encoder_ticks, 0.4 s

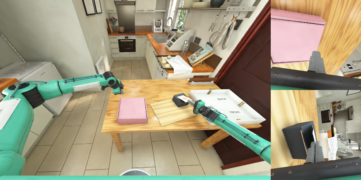R joints 17 62 -39 83 10 9 -38, 674 -485 127, 91 31 -27, 25 8 96, 0. L joints 83 36 -95 93 77 -58 -30, 683 106 225, 30 -29 -91, 95 4 30, 0. Torso joints 731. Base. Head 0 42. Camera 139 -2 749, 74 0 -67, 0 -100 0
2237,2755,1609,2992,2165,2155,1611,0,2997,2454,972,3104,2926,1389,1708,0,731,0,0,2048,2047,2526

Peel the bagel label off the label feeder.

2272,2741,1574,3126,2140,2011,1623,0,2996,2453,972,3104,2926,1389,1708,0,731,0,0,2048,2047,2526
